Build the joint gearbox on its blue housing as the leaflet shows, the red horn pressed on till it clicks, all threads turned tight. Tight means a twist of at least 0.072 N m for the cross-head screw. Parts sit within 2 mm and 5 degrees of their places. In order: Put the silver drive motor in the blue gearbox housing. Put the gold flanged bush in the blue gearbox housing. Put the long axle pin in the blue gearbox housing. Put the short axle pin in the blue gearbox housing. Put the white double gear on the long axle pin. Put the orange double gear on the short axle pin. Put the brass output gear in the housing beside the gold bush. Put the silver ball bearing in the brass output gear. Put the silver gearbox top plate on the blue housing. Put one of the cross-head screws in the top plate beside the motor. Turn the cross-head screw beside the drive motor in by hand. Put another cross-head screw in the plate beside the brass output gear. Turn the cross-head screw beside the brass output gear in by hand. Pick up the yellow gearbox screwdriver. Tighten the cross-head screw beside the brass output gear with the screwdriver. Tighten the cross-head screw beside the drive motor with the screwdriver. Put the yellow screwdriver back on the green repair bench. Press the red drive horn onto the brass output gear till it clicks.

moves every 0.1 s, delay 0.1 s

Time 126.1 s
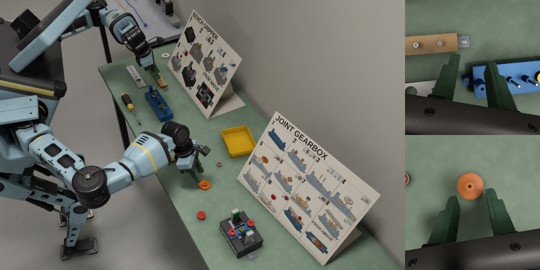C547 R494782457537593492479500402033e416733409 L446772588535593506519499402031e377730643

L498500555500497500500e473500523
L497503555501497501500e472502522
L497501555500497500500e473501519
L497501555500496500500
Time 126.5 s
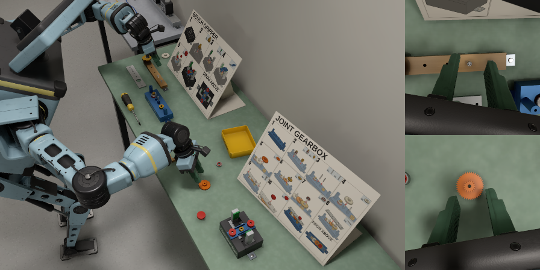C547 R494782457536593492479500402033e417733409 L445773612533594508523500403031e365730654

L497502556501496500500
L498503555501497500500
L499507554500497500500
L501511550500497500500
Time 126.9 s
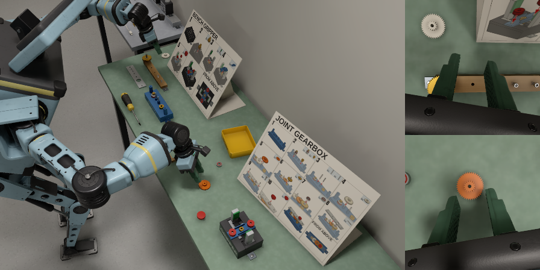C547 R494782457536593492479500402033e416733410 L443774636533594510528500404031e355731660

L504517536
L505520520
L504514509
hold
